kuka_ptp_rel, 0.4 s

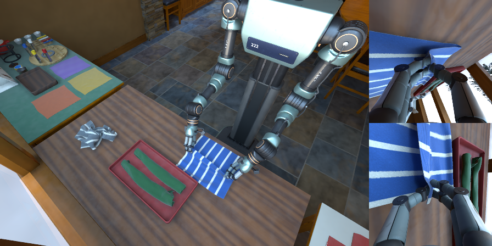R joints 2 -5 82 19 -50 -15, 550 -125 822, 55 33 -77, 81 -1 58, 0, tips 0 -4 143, 12 7 145, -12 5 145. L joints 2 -5 82 20 -51 -171, 552 122 823, 55 -34 -77, 82 40 41, 0, tips 0 3 143, 12 -3 145, -12 -4 145. Torso joints 836. Base. Camera 979 168 1724, -49 -38 -78, -61 79 0

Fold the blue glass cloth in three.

R: PTP_REL {A1 -0.84, A2 -0.11, A3 0.02, A4 0.15, A5 0.74, A6 -0.42}
L: PTP_REL {A1 -1.03, A2 -0.36, A3 0.14, A4 -0.87, A5 1.27, A6 0.34}
